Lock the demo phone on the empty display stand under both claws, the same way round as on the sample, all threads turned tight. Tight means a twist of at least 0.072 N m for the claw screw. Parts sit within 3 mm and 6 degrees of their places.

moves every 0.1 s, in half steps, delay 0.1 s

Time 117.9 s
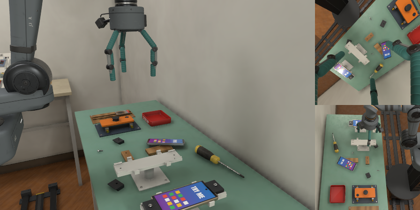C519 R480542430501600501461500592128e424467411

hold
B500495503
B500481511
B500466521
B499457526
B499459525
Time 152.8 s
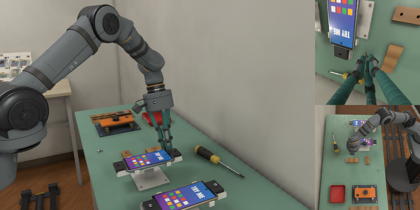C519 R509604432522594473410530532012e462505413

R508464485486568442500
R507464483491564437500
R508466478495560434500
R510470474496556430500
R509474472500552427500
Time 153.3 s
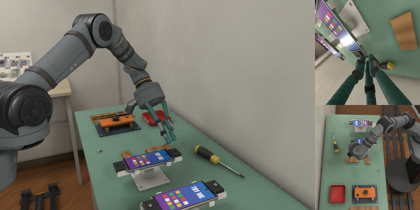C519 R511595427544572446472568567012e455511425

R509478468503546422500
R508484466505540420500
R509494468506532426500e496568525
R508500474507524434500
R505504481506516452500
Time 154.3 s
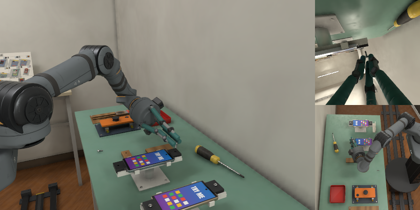C519 R514591417560528425561546565012e453530434

hold
R500506498
R497512496500500498500
R498514498
R498512500
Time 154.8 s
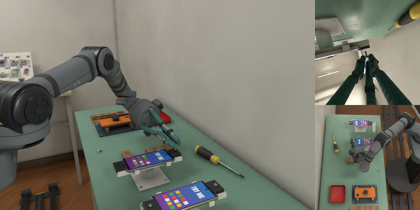C519 R514593416560527425561545565012e453532434

R500512500
R500510500
R500508500
R500506500
hold
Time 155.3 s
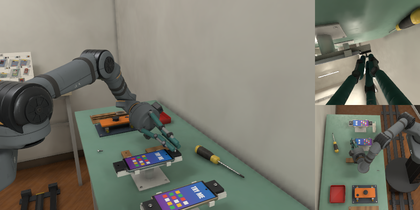C519 R513596416560527425561545565012e454534434

hold
hold
R500500500500500500510
R500500500500500500504
hold
hold
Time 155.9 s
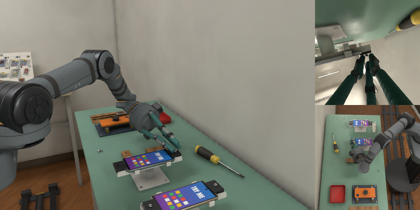C519 R514596416560527425561545565016e454534434

hold
hold
hold
hold
hold
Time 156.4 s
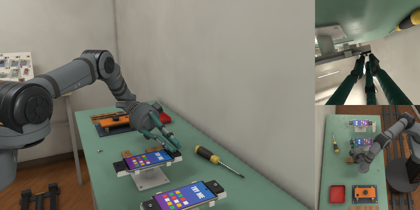C519 R514596416560527425561545565016e454534434

hold
hold
hold
hold
hold
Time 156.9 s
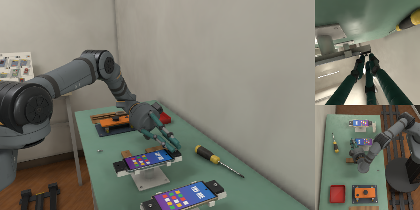C519 R514596416560527425561545565016e454534434

hold
hold
hold
hold
hold
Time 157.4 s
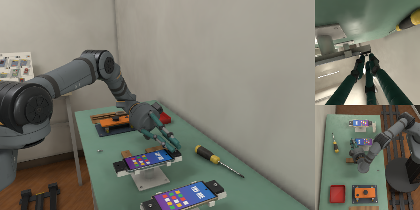C519 R514596416560527425561545565016e454534434

hold
hold
hold
hold
hold
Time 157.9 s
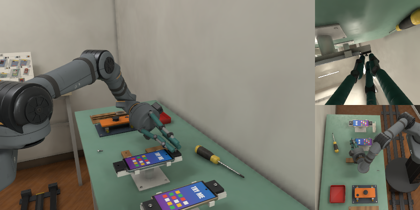C519 R514596416560527425561545565016e454534434

hold
hold
hold
hold
hold
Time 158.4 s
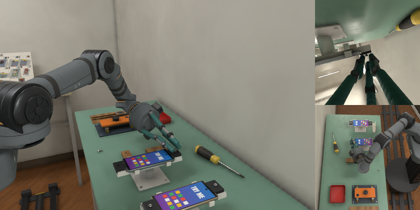C519 R514596416560527425561545565016e454534434

R500498500
R500486500
R500476500497498507504
R500480500491492528500
R500488500484484551500
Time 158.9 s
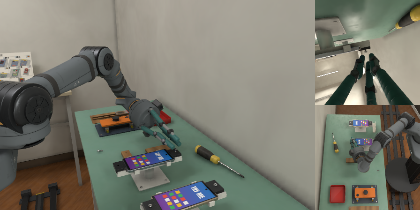C519 R514592416560530426555553565020e453529433

R500492500477474569500
R498492500475466579500
R498490500475460581500
R500490500477456581500
R500492500479452579500
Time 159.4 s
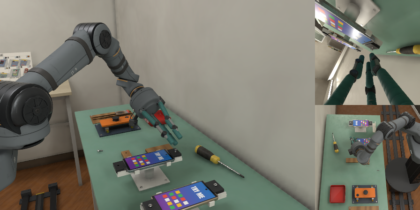C519 R513590416552556435482581555020e455510425

R500492500480446576500
R500490500482440574500e508454450
R500492498485438569500
R503496495489434567500
R505502495491430564500
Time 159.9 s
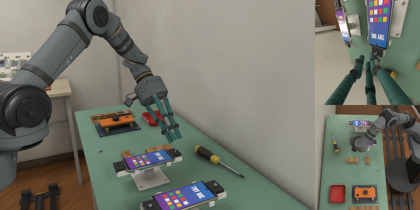C519 R513588416539579452414550512020e457497411

R503508495492426560500
R504510497495424556500
R502512498498422551500
R502512498502420548500
R500512498505422544500
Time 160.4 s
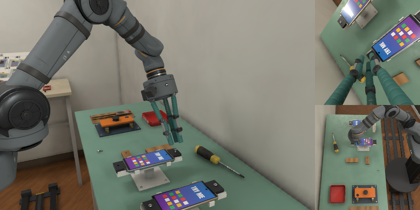C519 R514590415523593472417504444020e461492400

R500512498509422539500
R500512500512420534500
R500512502513422530500
R500512500514428524500
R498510500516438520500
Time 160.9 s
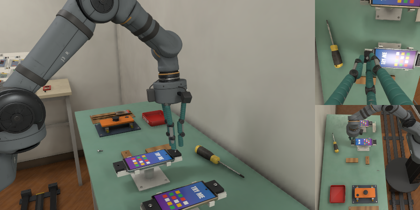C519 R514594415506600493475495403020e467493392

R498508500512454512500
R500504500507470507500
R498502502503484504500
R498502500502494502500
R500500500
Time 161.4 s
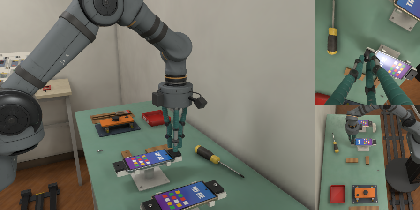C519 R514595416500600500501500400020e470494389

hold
R500500500
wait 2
R502502500
R504506501
R503510504
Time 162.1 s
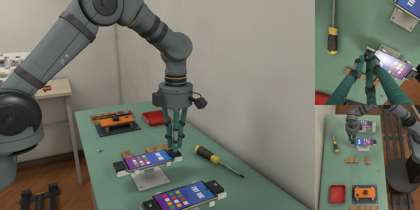C519 R514595416500600500501500400020e470494389

R500510502
R500506500
R500504500500500500480
hold
hold
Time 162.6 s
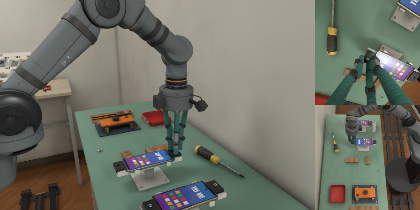C519 R515597416500600500501500400017e471495389

hold
R500500500500504500500
R500498498500532500500
R500498500500560500500
R500498500500574500500e499502496
